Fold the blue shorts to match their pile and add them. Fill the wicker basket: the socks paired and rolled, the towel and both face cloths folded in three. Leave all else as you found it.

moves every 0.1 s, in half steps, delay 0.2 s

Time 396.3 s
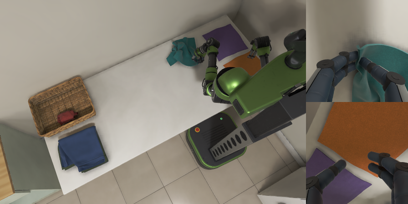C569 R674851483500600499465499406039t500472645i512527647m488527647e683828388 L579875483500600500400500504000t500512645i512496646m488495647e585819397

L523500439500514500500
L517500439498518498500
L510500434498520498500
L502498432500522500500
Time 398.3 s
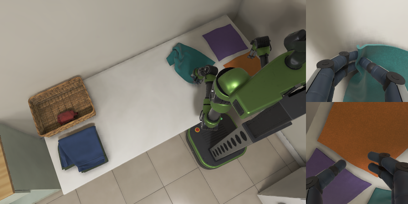C569 R674851483500600500465500406039t500472645i512527647m488527647e683828388 L572875440500600500418500557000t500512645i512496646m488495647e579828344

L500500498500500500500
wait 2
R492498498500498500500
R480498499500494500500
R466500500502492500500
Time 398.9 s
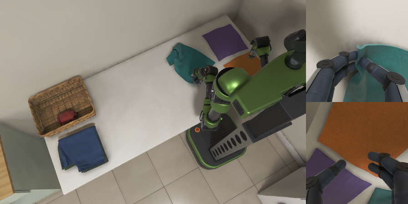C569 R674851483500600500465500406039t500472645i512527647m488527647e683828388 L572875439500600500418500557000t500512645i512496646m488495647e579828344

R456500502502488500500
R444500503502484500500
R434502502502482500500
R426504502502480500500
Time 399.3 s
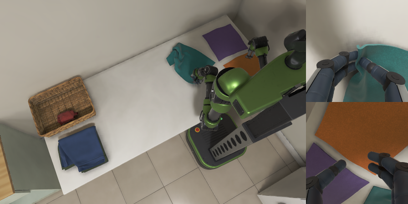C569 R669851483500600500469500405039t500472645i512527647m488527647e683828389 L572875440500600500418500557000t500512645i512496646m488495647e579828344

R424506502502478500500
R424506502502478502500
R424508500502478502500
R426508500502478502500
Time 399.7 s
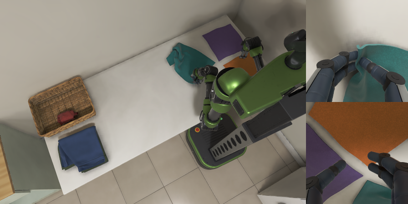C569 R656852484501600501481501402039t500472645i512527647m488527647e684829392 L572875440500600500418500557000t500512645i512496646m488495647e579828344

R426508498502478500500
R428510498502478500500
R430512496502478502500
R432514496502478502500
